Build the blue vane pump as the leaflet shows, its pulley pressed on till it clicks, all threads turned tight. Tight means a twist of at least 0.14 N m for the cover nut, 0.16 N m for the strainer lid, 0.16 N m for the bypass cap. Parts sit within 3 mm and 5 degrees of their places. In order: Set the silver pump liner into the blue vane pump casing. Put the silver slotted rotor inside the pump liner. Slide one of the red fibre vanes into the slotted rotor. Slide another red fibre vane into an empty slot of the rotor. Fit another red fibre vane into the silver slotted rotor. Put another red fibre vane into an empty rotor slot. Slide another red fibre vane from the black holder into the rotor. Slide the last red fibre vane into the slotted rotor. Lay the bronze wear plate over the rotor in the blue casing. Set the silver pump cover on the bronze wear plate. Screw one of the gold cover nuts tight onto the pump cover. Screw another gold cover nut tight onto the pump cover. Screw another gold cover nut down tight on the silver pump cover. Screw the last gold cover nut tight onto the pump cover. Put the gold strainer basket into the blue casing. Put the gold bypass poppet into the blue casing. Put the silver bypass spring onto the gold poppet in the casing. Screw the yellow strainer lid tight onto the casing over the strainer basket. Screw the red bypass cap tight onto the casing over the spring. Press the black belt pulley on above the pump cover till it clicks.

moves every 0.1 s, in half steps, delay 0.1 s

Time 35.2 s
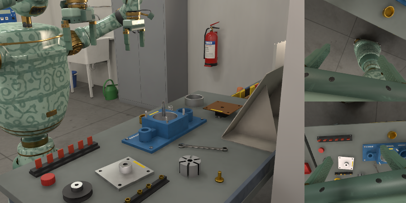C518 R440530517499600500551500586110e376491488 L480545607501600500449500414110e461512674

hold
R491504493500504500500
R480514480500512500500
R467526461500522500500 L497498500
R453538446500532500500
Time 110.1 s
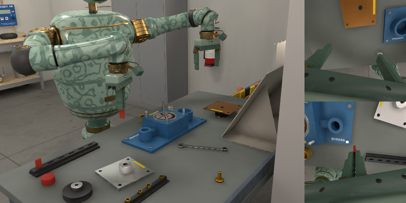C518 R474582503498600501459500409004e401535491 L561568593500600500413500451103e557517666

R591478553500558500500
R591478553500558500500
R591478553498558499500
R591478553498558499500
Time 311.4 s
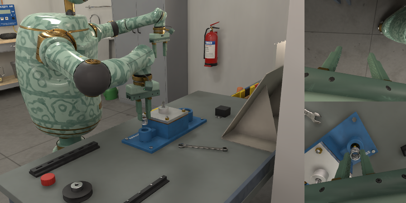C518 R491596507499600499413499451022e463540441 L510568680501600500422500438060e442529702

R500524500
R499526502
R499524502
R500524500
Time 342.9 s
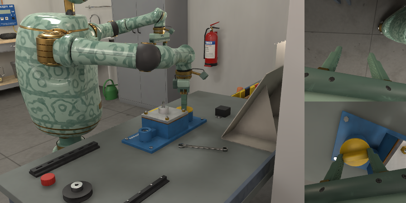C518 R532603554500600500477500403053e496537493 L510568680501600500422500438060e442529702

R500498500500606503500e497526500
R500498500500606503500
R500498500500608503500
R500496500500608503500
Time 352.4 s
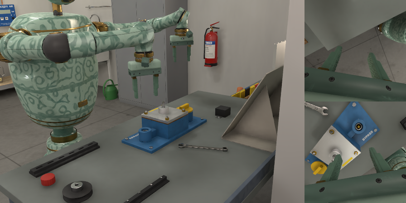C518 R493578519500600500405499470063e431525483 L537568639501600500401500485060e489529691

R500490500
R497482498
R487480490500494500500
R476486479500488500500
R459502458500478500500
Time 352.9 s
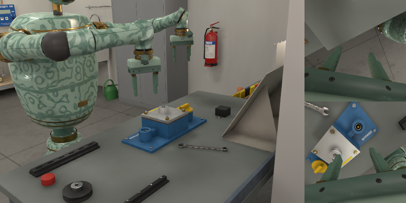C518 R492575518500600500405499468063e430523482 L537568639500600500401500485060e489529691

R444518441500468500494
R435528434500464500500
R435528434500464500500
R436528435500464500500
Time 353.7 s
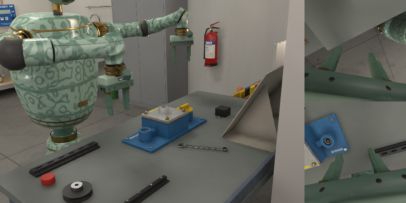C518 R470583495500600500428500430057e403525462 L537568639500600499401500485060e489529691

R436528435499464502500
R436528435499464502500
R435526434500464500500
R435528434500464500500
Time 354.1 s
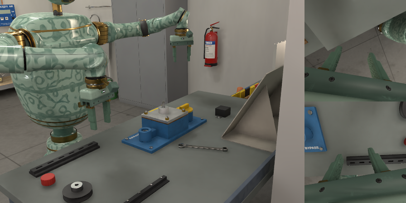C518 R454590479499600500452500412057e387527456 L537568639500600499401500485060e489529691

R435528434499464502500
R435528434499464502500
R436528435500464500500
R436528435500464500500
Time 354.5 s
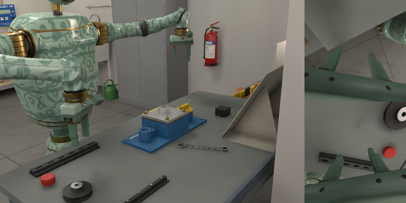C518 R442596467499600500474500403057e371528455 L537568639500600500401500485060e489529691

R436528435499464502500
R438526436499464502500
R443524443500468500500
R458518457500476500500
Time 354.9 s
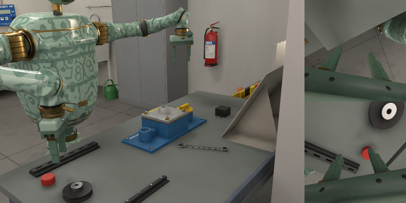C518 R427603452499600500503501400057e358530456 L537568639501600500401500485060e489529691

R474510475500484500500
R487504487
hold
hold
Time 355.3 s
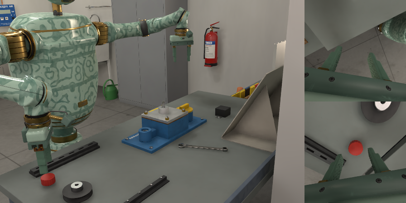C518 R421605446499600501516501401057e353531457 L537568639501600500401500485060e489529691

hold
R502514501
R502530501
R500536500498500499500
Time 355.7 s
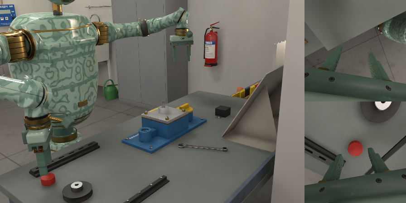C518 R421607446499600501516501401057e353531457 L537568639501600500401500485060e489529691

R498534499
R497530500
R499524502
R500516500
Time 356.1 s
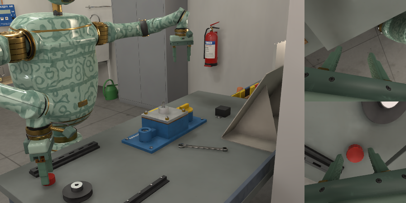C518 R421614445499600500516500401057e355533456 L537568639501600500401500485060e489529691

R500510500
hold
hold
R500500500500500500468
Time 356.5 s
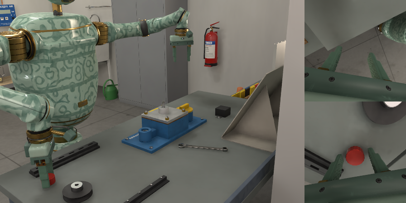C518 R421616445499600500516500401057e356534456 L537568639501600500401500485060e489529691

hold
hold
hold
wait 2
R499484502
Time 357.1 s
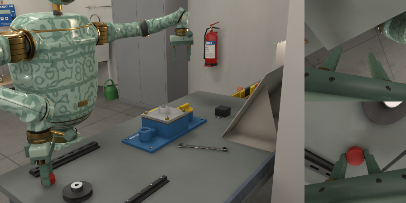C518 R421617445499600500516500401039e356534456 L537568639501600500401500485060e489529691

R500468503
R505450504500496500500
R511442511500488500500
R529450528500468500500e518484496
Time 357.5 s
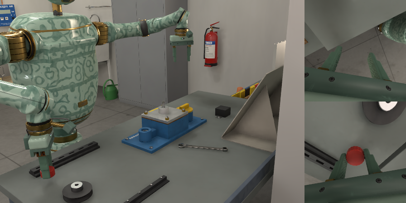C518 R422609446499600500518500402039e354532457 L537568639501600500401500485060e489529691

R550468547500448503500e547484491
R567482560500434503500e564486489
R576488569500424500500
R579490571501420498500
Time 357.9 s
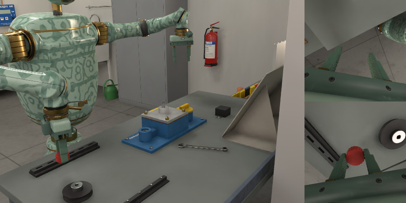C518 R433603456498600500555501416039e362529455 L537568639500600500401500485060e489529691

R579490571501420498500
R577492570500422500500
R579492571500420500500
R579492571500420500500
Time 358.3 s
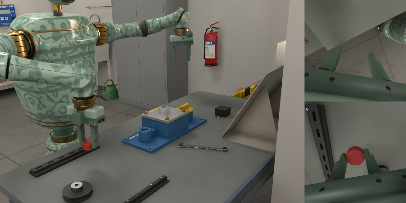C518 R450601471498600499592501461039e381527455 L537568639501600500401501485060e489529691

R579490571501422498500
R576490572503422500500
R577490570501420498500
R577492570501420498500
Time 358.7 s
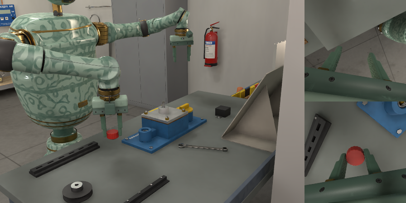C518 R466600486498600500598502518039e400525460 L537568639501600500401501485060e489529691

R579492571501420498500
R577492570501422498500
R574492568501424498500
R557492554500440500500
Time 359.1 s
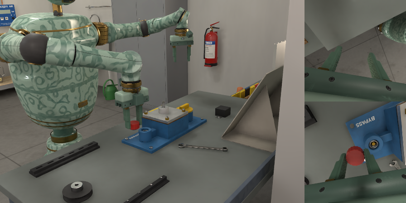C518 R483598501498600500572501570039e419524471 L537568639501600500401501485060e489529691

R537494537498458499500
R518496516500478497500
R505498504
hold
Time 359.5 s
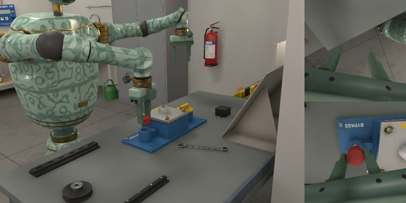C518 R491598507499600499551501586039e428523479 L537568639501600500401500485060e489529691

hold
R500506500
R500514500
R498520499
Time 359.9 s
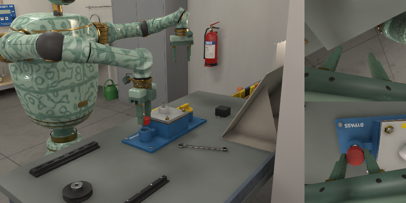C518 R491599507499600499551501586039e428523479 L537568639501600500401500485060e489529691

R498524499
R498520499
R500514500
hold
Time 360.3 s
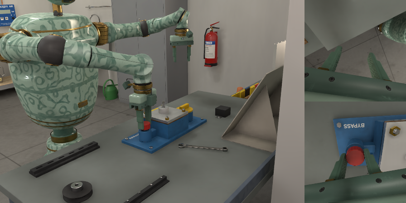C518 R491603507499600499551501586039e428526479 L537568639500600500401500485060e489530691

hold
hold
R500502500500546500500
R500502500500592500500
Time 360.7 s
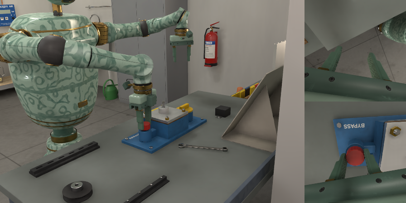C518 R491603507499600499554501584039e428526480 L537568639501600500401500485060e489529691

R500502500500614500500
R500502500500614500500
R500502500500614500500
R500502500500614500500
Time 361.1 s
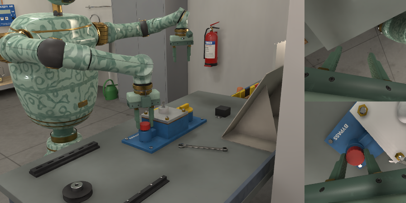C518 R491603507499600499598501520039e428528479 L537568639501600500401500485060e489530691

R498502499500614500500
R498502499500614500500
R498502499502614501500
R498502499502616501500
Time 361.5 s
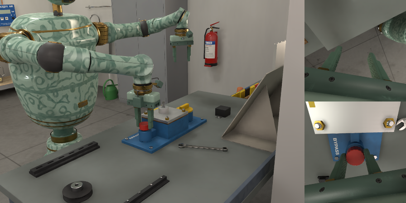C518 R491603507499600500582500442039e427531478 L537568639501600500401500485060e489530691

R498502499500614500500
R498502499500614500500
R498502499502616501500
R498502499502616501500e493528499
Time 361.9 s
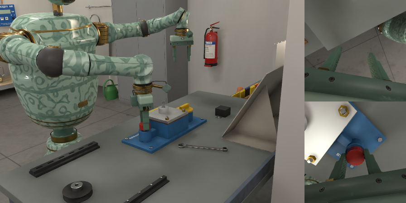C518 R491603507499600499513500401039e427534478 L537568639501600500401500485060e489529691

R498502499500614500500
R498502499500614500500
R498500499502614501500
R498500499502614501500
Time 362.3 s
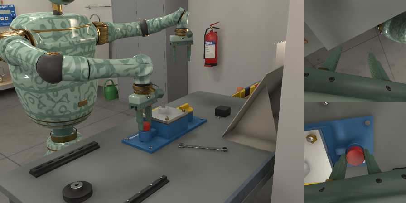C518 R491603507499600499444499417039e426539478 L537568639501600500401501485060e489529691

R498500499500614500500
R498500499500612500500
R498500499500612500500
R498500499500614500500
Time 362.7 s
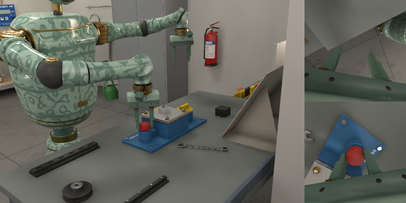C518 R491603507499600499400499496039e425543478 L537568639500600500401500485060e489529691

R498500499500614500500
R498500499500612500500
R498500499500612500500
R498500499502606501500e499514504
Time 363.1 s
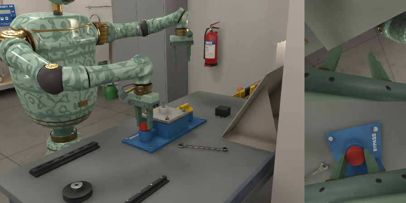C518 R491603507499600499429500571039e425548479 L537568639500600500401500485060e489529691

R498500499502568501500
hold
R498500499500504500500
hold
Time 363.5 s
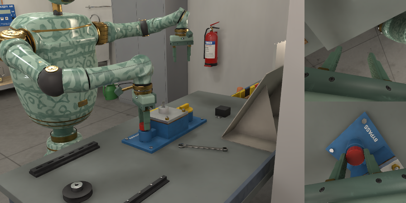C518 R491603507499600499463500593039e424550480 L537568639501600500401500485060e489529691

hold
R498500499500500500510
hold
hold
R500500500
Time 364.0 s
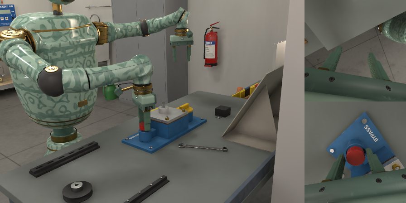C518 R491604507499600499464500593049e424550480 L537568639501600500401500485060e489529691

R500500500500492500500
R499498502500456500500
R499498502500416500500
R500498500500396500500
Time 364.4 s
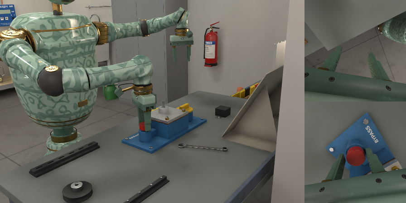C518 R491604507499600499458500591049e424549480 L537568639501600500401500485060e489529691

R500500500500392500500
R500498500500392500500
R499498502500392500500
R499498502501392498500
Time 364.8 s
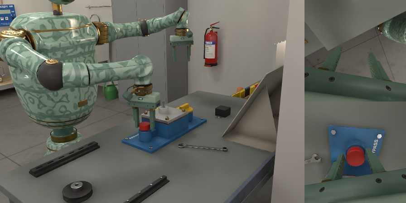C518 R491604507499600499408499538049e425544479 L537568639501600500401500485060e489529691

R499498502501392498500
R499500502500392500500
R500498500500392500500
R500498500500394500500
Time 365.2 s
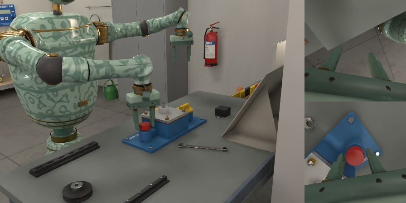C518 R491604507499600499412499452049e426539478 L537568639501600500401500485060e489529691

R500498500500392500500
R499500502500392500500
R497500500500392500500
R498498499501394498500
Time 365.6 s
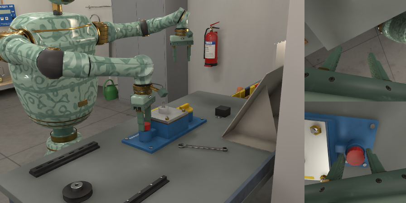C518 R491604507499600499472499404049e427535478 L537568639501600500401500485060e489529691

R500498500501394498500
R500498500500392500500
R499500502500392500500e503492502
R497500500500392500500
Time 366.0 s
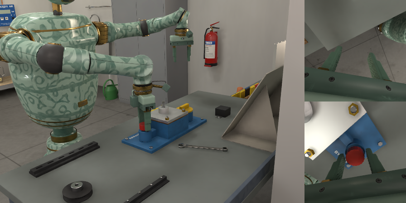C518 R491604507499600500548500412049e427532479 L537568639501600500401500485060e489529691

R498498499500392500500
R500498500500392500500
R499500502502392501500
R500498500500392500500
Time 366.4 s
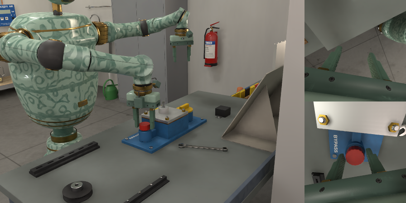C518 R491604507499600499596501472049e428529479 L537568639501600500401500485060e489529691

R500498500500400500500
R499502502500436500500
R500502500500476500500
hold
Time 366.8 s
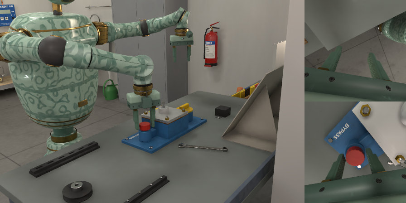C518 R491604507499600499593501537049e428527480 L537568639501600500401500485060e489529691

R497500500
R497500500500500500476
hold
hold
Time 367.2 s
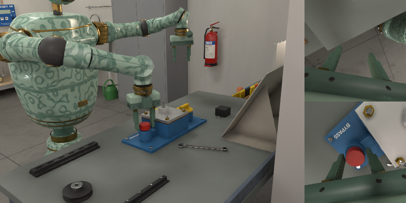C518 R491604507499600499592502539047e428527480 L537568639501600500401500485060e489529691

hold
R500500500500508500500
R500500500500544500500
R500500500500584500500
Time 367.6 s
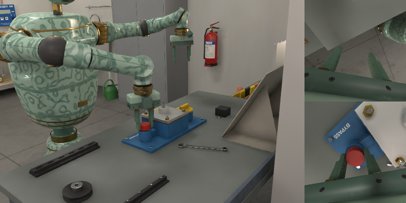C518 R491604507499600499593502537039e428527480 L537568639501600500401500485060e489529691

R500500500500604500500
R500498500500606500500
R500498500500608500500
R498498499500608500500
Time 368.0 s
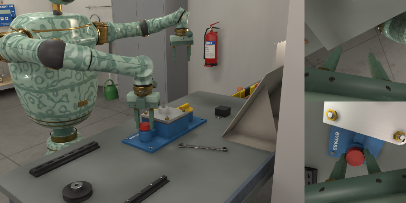C518 R491604507499600500598501480039e428529479 L537568639501600500401500485060e489529691

R498498499500608500500e498520496
R498498499500608500500
R500498500500608500500
R498498499499608502500
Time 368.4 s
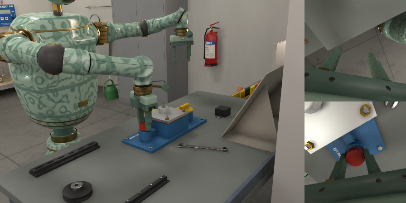C518 R491604507499600500547500412039e427533478 L537568639500600500401500485060e489529691

R498498499499608502500
R498498499500608500500
R498498499499608502500
R498498499499608502500
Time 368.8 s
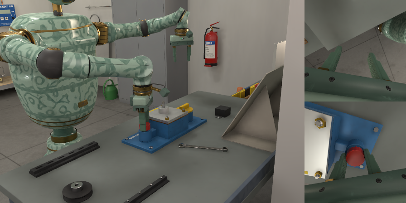C518 R491604507500600500470500405039e426536478 L537568639500600500401500485060e489529691

R498498499500608500500
R498498499502608501500
R498498499500608503500
R498498499500608503500
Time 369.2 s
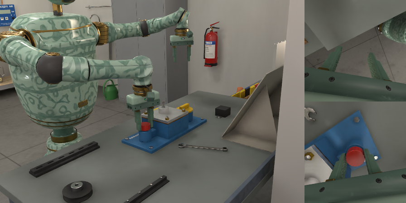C518 R491604507500600500411499455039e426540478 L537568639500600500401500485060e489529691

R498498499502608501500e499524504
R498498499500606503500
R498498499500608503500
R498498499502608501500
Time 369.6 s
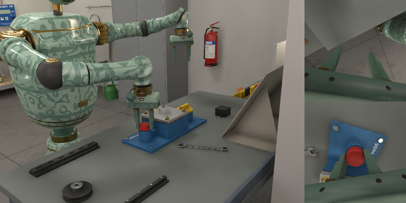C518 R491604507500600499402500521039e425545478 L537568639501600500401500485060e489529691

R498496499502608501500
R498496499502600501500
R498496499502564501500
R498496499502524501500
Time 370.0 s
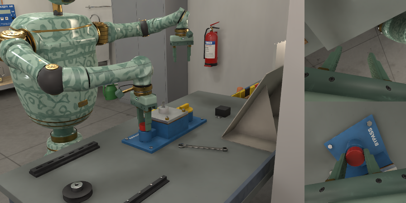C518 R491604507499600499453501588039e424549479 L537568639500600500401500485060e489529691

hold
R498496499502500501500
R498496499502500501510
hold
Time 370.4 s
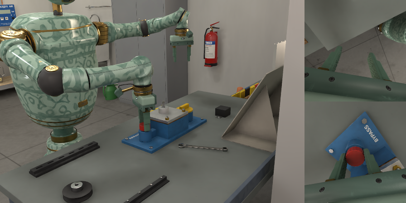C518 R491604507499600499463501593039e424550480 L537568639501600500401500485060e489529691

hold
hold
R499500502500492500500
R499500502500456500500
